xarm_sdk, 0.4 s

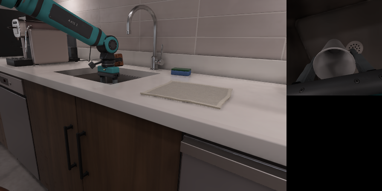R 741 -83 797, 0 -1 -100, 0 100 -1, 77. Camera 129 -777 1041, 76 59 -28, 62 -79 2
arm.set_servo_cartesian([741.3, -83.1, 797.0, -179.5, -0.2, 180.0])
arm.set_gripper_position(593)

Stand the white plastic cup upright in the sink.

arm.set_servo_cartesian([762.8, -76.6, 731.8, -179.7, 0.0, 180.0])
arm.set_gripper_position(576)
